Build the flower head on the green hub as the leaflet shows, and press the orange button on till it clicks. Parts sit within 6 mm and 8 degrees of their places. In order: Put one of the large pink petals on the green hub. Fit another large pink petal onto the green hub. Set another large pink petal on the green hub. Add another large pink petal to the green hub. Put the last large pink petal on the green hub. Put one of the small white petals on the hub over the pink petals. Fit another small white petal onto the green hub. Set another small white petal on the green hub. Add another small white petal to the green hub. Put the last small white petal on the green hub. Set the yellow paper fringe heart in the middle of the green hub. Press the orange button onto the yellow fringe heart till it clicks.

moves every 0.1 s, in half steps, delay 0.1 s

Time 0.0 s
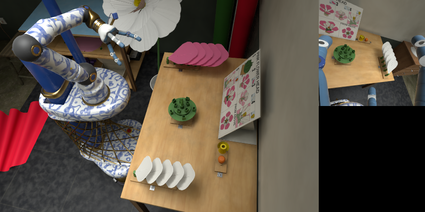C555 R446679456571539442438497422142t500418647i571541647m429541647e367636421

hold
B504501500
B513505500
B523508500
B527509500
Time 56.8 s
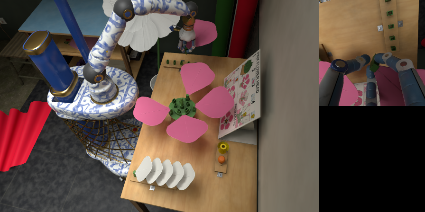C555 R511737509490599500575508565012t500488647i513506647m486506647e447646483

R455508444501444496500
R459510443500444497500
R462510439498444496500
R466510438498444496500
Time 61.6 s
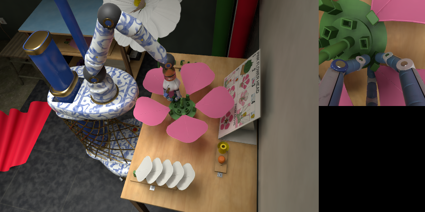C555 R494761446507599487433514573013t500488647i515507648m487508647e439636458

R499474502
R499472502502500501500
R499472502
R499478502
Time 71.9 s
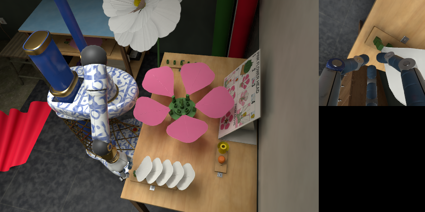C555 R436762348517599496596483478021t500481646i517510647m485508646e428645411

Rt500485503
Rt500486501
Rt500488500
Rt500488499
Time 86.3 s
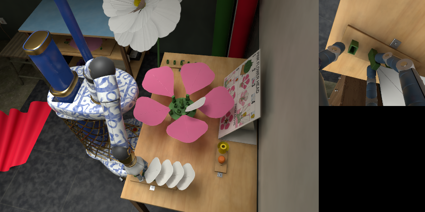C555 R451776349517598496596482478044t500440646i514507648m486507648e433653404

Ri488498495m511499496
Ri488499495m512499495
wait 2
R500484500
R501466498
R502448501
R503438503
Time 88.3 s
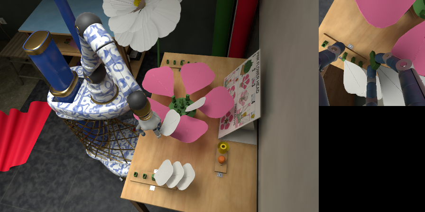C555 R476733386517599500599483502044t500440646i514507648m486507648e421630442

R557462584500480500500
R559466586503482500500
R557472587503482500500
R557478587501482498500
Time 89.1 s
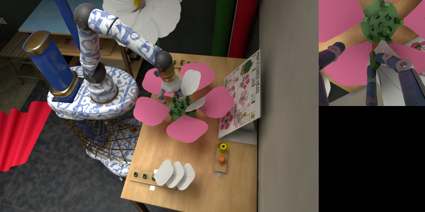C555 R501724424516599505594483529044t500440646i514507648m486507648e423630450

R534542552501488498500
R529556543501490498500
R521572531501492498500e543516508
R515580523
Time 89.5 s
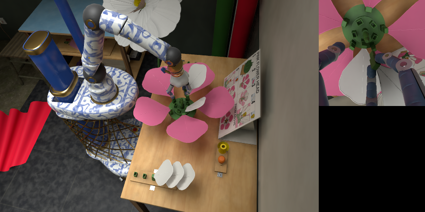C555 R508734435516598507591482537044t500440646i514507648m486507648e432633451

R507570514500498497500
R502554504500498497500
R500528500
hold
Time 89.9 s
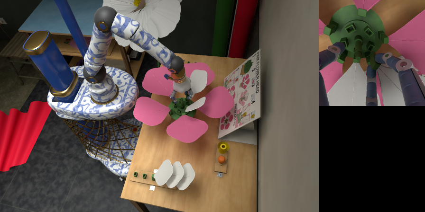C555 R510748438517598507590482538044t500440646i514507648m486507648e439636451

R499500502
hold
hold
R503504500500500503500
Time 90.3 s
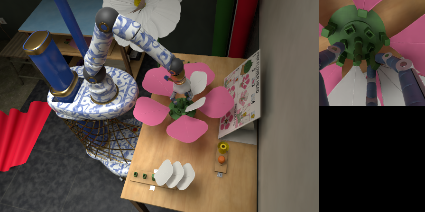C555 R510749438517598507590481538044t500440646i514507648m486507648e439636451

R503508500
R503510500500500503500
R501510498500502503500
R503510500500502503500
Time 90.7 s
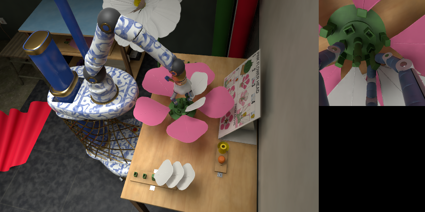C555 R510750438515599507591483538044t500440646i514507648m486507648e441637451

R502510501
R500512500
R498512499
R500510500
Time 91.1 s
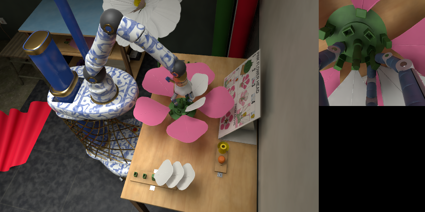C555 R510753438514599507591484538044t500440646i514507648m486507648e443638451

R500510500
R500510500
R500510500
R499512502
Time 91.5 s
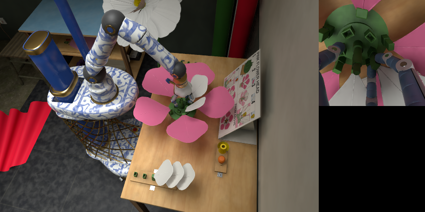C555 R510755438514599507591484538044t500440646i514507648m486507648e444639450

R499512502
R500510500
R500508500
R500500500i498500499
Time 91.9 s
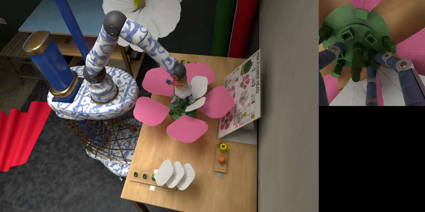C555 R510758438514599507591484538044t500440646i513507647m487507647e445640450

hold
hold
Ri495500498m507499497
Rm505499498
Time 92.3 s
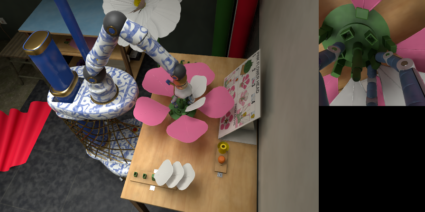C555 R510757438514599507591484537045t500440646i515507648m487507647e445640450

Rm504500498
Ri500501500m499501500
Ri503502500m496503499
Ri505502500m496503499
Ri505502500m496503499
Ri501501500m496503500
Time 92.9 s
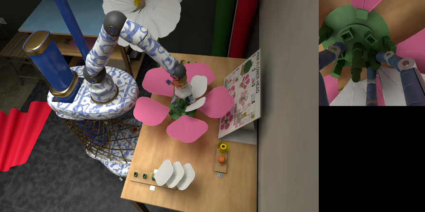C555 R510758438514599507591484538050t500440646i518508647m484509646e445640450

Rm498501501
Ri498501499
Rm501499500
Rm501499500
hold
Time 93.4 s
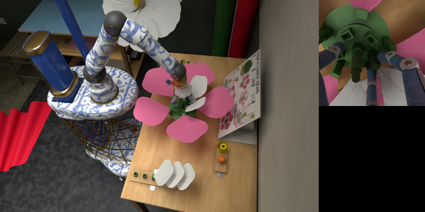C555 R510758438514599507591484538051t500440646i518510647m482510647e445640450

hold
R491486495
R484472494
R485454496
R495440496
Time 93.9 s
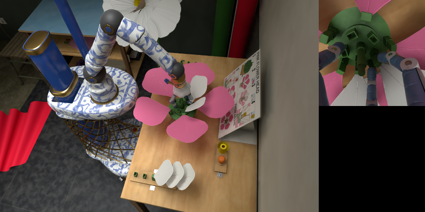C555 R508752437515599507591484537051t500440646i518510647m482510647e440637450

R495436491
R490442481499502502500
R481450466496504499500
R475458453495506496500
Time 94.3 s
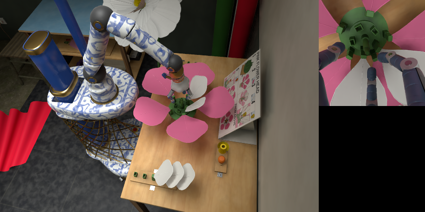C555 R506739433515599506592484536051t500440646i518510647m482510647e432633451

R465466436494508495500
R456474422490512494500
R451484415488518493500
R448492412485520493500
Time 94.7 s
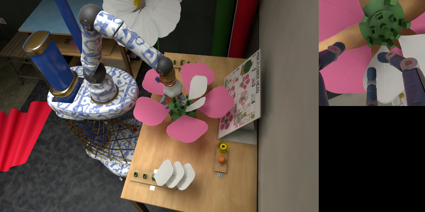C555 R497733416520598498594481529051t500440646i518510647m482510647e423630449

R448500409484520494500
R449506408487520497500
R449508408490520499500
R448512407492520501500
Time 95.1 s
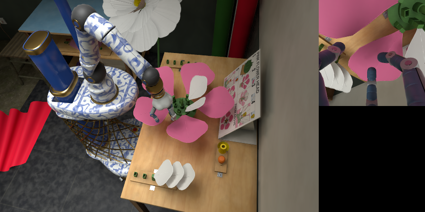C555 R486734396522596486597480516051t500440646i518510647m482510647e419629447

R449516408494520500500
R450520411497518500500
R450526411500518503500
R450530411505520504500
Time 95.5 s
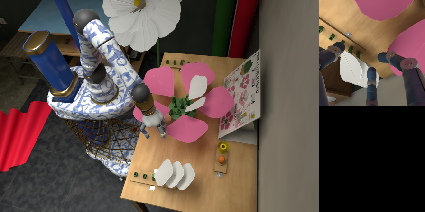C555 R474739376519596481598481503051t500440646i518510647m482510647e423631440

R453538413509520502500
R456548416512518502500
R458558423516516500500
R461568431516516500500
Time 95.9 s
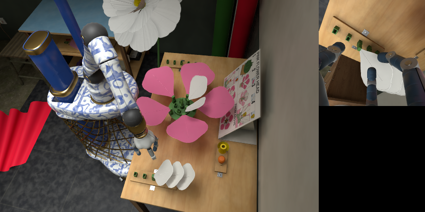C555 R465749358516598489598483487051t500440646i518510647m482510647e430638425

R468574445513512497500e526552425
R477578459510508498500e520552433
R483578473506506500500
R490572484503504500500
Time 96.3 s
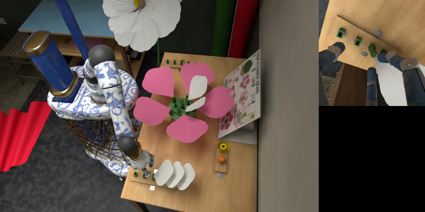C555 R459766348516599496596483479051t500440646i518510647m482510647e435650409

R499554492501502498500
R508536496
R517522496
R522516495
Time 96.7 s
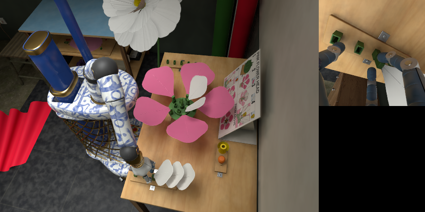C555 R461775347517599497596483478051t500440646i518510647m482510647e436656404

hold
hold
R500498500
hold
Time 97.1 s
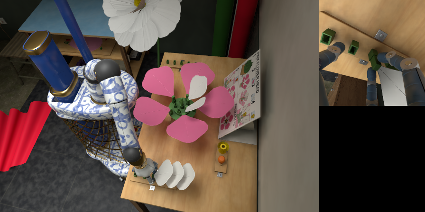C555 R463776346517599496596483478051t500440646i518510647m482510647e437657404

Ri495497500m505497500
R500500500
Ri495497500m506497500
Ri496498499m505498499
Ri493497499m507497498
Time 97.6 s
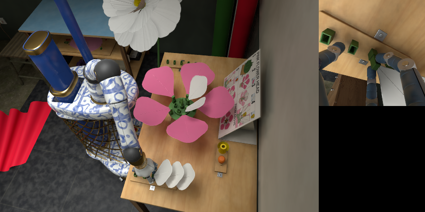C555 R463776346517599496596483478046t500440646i515507647m486508647e437657404

Ri493498499m508497498
Ri492499498m509498497
Ri490499496m510498496
Ri488499495m512498495
Ri488500495m512499495
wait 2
R500484500
R500466500
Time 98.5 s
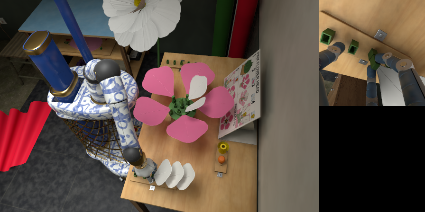C555 R463776346517599496596483478044t500440646i514507648m486507648e437656404

R502448501
R502434501
R505428512500496500500
R511426525500492503500
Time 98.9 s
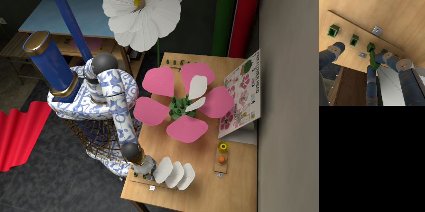C555 R463763347517599496596483478044t500440646i514507648m486507648e435649411

R519424539500484503500
R526426556500474503500
R530430570499462504500
R535436579498454506500
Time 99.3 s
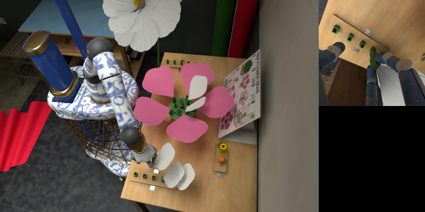C555 R467747357515599498599485494044t500440646i514507648m486507648e431640423

R539444585500448506500
R539448587500446506500
R541452589500446506500
R542456593502446504500
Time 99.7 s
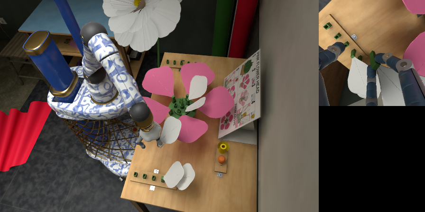C555 R475735376511599501594489532044t500440646i514507648m486507648e426634434

R542460593505444504500
R542464593505444504500
R542466593503446503500
R544470594503446500500
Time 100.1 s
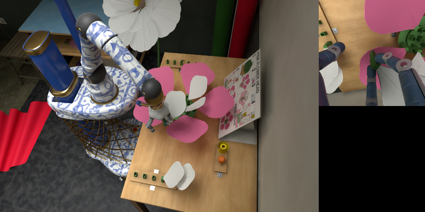C555 R484726396507600506573491568044t500440646i514507648m486507648e423631441

R543476596504446501500
R543482598504446501500
R543494596506446500500
R541506592507448498500
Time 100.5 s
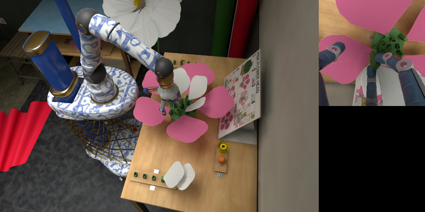C555 R493722418503599510540490591044t500440646i514507648m486507648e424631445

R537520580507456498500
R530532570506462500500
R525546557504466498500
R520558545504472498500e536512504
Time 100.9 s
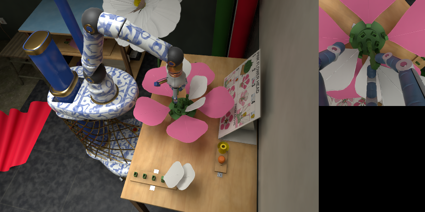C555 R500727435499599514508486599044t500440646i514507648m486507648e430633446

R516572534504478498500
R511582525503484497500
R505572512501490498500
R500554506501496498500
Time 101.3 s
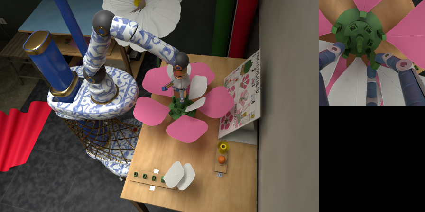C555 R503743442498599516492484598044t500440646i514507648m486507648e440637445

R499528502
R498508499
hold
hold
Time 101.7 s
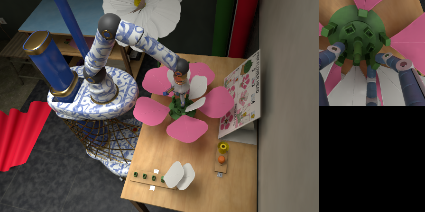C555 R503749442498599517491483598044t500440646i514507648m486507648e441638444

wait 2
R502502501
R502506501497498500500
R500510503
R500510503
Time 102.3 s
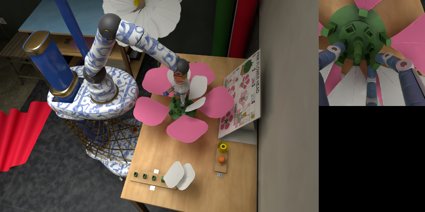C555 R503750442498599515491484598044t500440646i514507648m486507648e442638444

R502510501
R502510501
R500512500
R500512500
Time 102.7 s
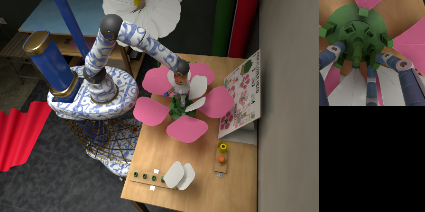C555 R504752442498599515491485598044t500440646i514507648m486507648e443639444

R500510500
R500510500
R500510500
R500512500
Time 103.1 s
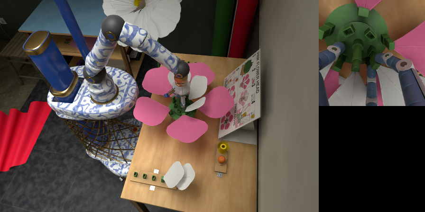C555 R504754442498599515491485598044t500440646i514507648m486507648e445640444

R500512500
R500512500
R499512502
R499510502
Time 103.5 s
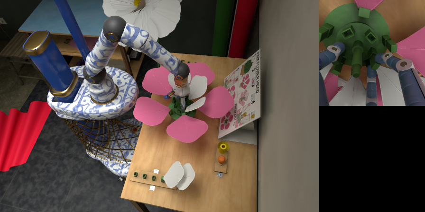C555 R504757442498599515491485598044t500440646i514507648m487507648e446641443

hold
R500498500
hold
hold
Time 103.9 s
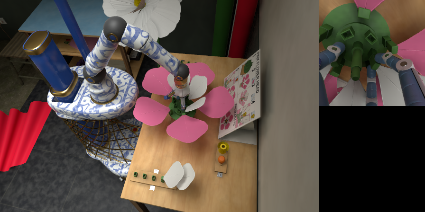C555 R504757442498599515491484598044t500440646i514507647m487507647e446641443

hold
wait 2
Ri505503500m495503499
hold
Ri505503499
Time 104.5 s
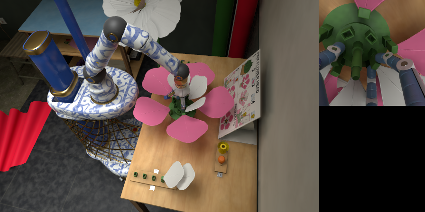C555 R504757442498599515491485598048t500440646i516508647m484508646e446641443

Ri504502500m495503500
Ri500501500m496502501
Ri499500500m496502502
Ri498499500m498501502
Rm500499501
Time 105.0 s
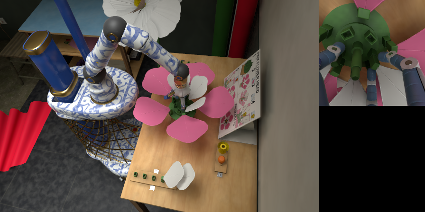C555 R504757442498599515491484598052t500440646i518509647m481511648e446641443

Rm502498501
R500500500499500502500m503497500
Rm503497500
Rm501499499
R500498500i500501500m499501499
R501486493i501501500m499502499
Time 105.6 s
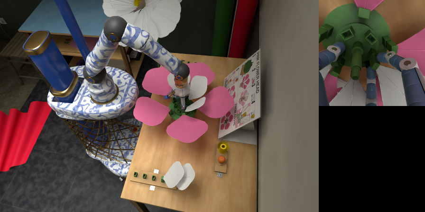C555 R504757442497599515491485598049t500440646i517509647m484508648e446641443

R501472483m499502499
R502454486
R499442492m499501500
R495442488498502499500
